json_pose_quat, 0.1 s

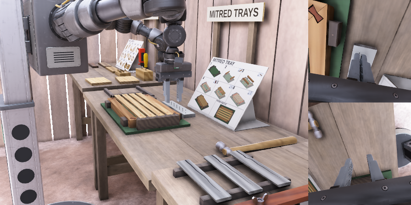R 344 -431 187, 0 0 -100, -99 16 0, 32. L 624 85 62, 0 -1 -100, 99 -12 0, 3. Base. Camera -176 -1259 434, 46 85 -26, 88 -47 0
{"right": {"position": [0.344, -0.431, 0.187], "rotation": [0.001, -0.649, 0.760, -0.002], "gripper": 0.032}, "left": {"position": [0.624, 0.085, 0.062], "rotation": [0.001, 0.748, 0.664, -0.003], "gripper": 0.003}, "base": [0.000, 0.000, 0.000]}

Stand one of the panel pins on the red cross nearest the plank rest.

{"left": {"position": [0.606, 0.099, 0.097], "gripper": 0.000}}
